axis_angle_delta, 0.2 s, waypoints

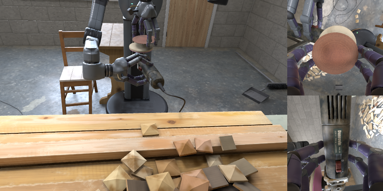R 640 2 970, -26 96 -10, 1 -11 -99, 58, tips 22 -36 175, 22 42 175, -22 42 175, -22 -36 175. L 517 -6 1078, 0 2 -100, -89 -46 -1, 113, tips 22 67 176, 22 -66 176, -22 -65 176, -22 65 176. Camera 1504 -103 1420, -82 9 -57, 8 100 4

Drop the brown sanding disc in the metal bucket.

right position: -0.2 0.1 0.4; rotation: 0.34 0.94 0.06 0.3; gripper: 4.3; thumb: 0.0 2.2 -0.7; index: 0.0 -4.0 -1.3; middle: 0.0 -4.1 -1.3; ring: 0.0 3.5 -1.3
left position: -0.8 4.3 0.3; rotation: 0.36 -0.11 -0.93 3.0; gripper: 9.8; thumb: 0.0 -0.1 0.1; index: 0.0 0.4 0.1; middle: 0.0 0.5 0.1; ring: 0.0 -0.6 0.1
